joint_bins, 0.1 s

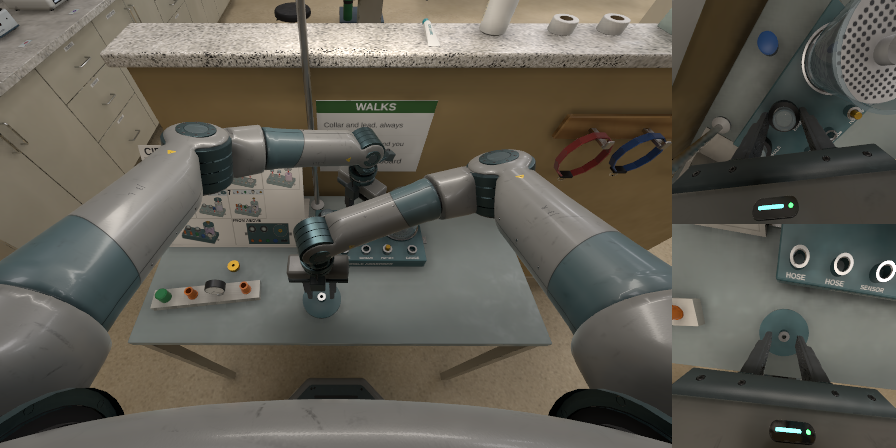R joints 69 10 -107 111 -118 79 -73, 401 38 46, 0 0 -100, 0 -100 0, 44. L joints 74 3 -100 69 -102 74 -156, 629 -64 68, 0 0 -100, -71 -70 0, 56. Torso joints 835. Base. Head 0 55. Camera 129 -1 749, 57 0 -82, 0 -100 0

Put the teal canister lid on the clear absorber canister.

126 128 127 126 126 127 127 88 128 128 128 128 128 128 128 104 128 128 128 128 128 128
